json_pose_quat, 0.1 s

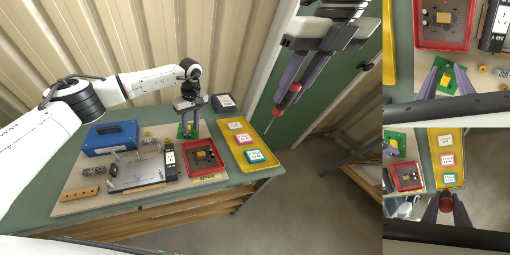R 485 -202 309, 0 0 -100, 8 -100 0, 29. L 551 69 82, -1 0 -100, -57 82 0, 39. Base. Head 8 45. Camera 151 11 497, 70 10 -71, 14 -99 0
{"right": {"position": [0.485, -0.202, 0.309], "rotation": [0.001, 0.999, 0.041, 0.000], "gripper": 0.029}, "left": {"position": [0.551, 0.069, 0.082], "rotation": [0.004, 0.301, -0.954, 0.000], "gripper": 0.039}, "base": [0.000, 0.000, 0.000], "head": [0.138, 0.787]}

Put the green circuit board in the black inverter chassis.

{"right": {"gripper": 0.000}, "left": {"position": [0.582, 0.086, 0.081], "rotation": [-0.001, 0.107, -0.994, 0.000]}}
